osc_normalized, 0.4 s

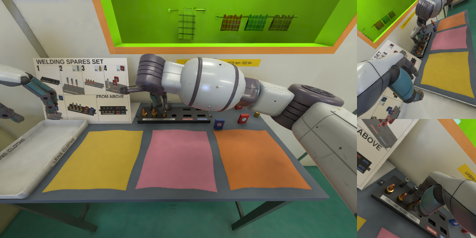R 749 78 69, 11 -12 -99, 99 6 10, 6, tips 21 42 153, 30 68 154, 6 69 155. L 567 447 182, 0 0 -100, -66 75 0, 50, tips 21 -23 153, 30 -93 155, 5 -93 154. Base. Head 0 40. Camera 274 0 400, 76 0 -64, 0 -100 0

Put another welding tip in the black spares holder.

[0.002, 0.000, -0.032, 0.000, 0.000, 0.000, 1.00, 0.000, 0.000, 0.000, 0.000, 0.000, 0.000, 0.000, 0.000, 0.000, 0.000, 0.000, 0.000, 0.000, 0.000, 0.000, 0.16, 0.000, 0.000, 0.000, 0.000, 0.000, 0.000, 0.000, 0.000, 0.000, 0.000, 0.000, 0.000, 0.000, 0.000]
